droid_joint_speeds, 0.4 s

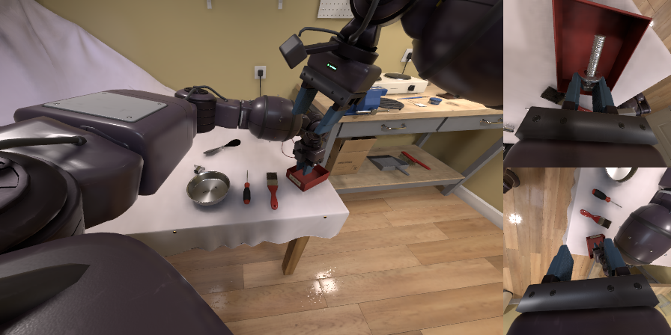R joints 120 29 -59 93 -81 90 -72, 582 153 339, -6 27 -96, 29 93 24, 52. L joints 95 56 -73 83 -96 79 28, 764 196 61, 0 -1 -100, -34 -94 1, 22. Torso joints 128. Camera 272 53 473, 59 47 -65, 63 -78 0

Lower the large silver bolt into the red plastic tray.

[0.00, 0.00, 0.00, 0.00, 0.00, 0.00, 0.00, 0.44, -0.09, -0.07, -0.03, -0.08, -0.07, -0.11, -0.03, 1.00, 0.000]
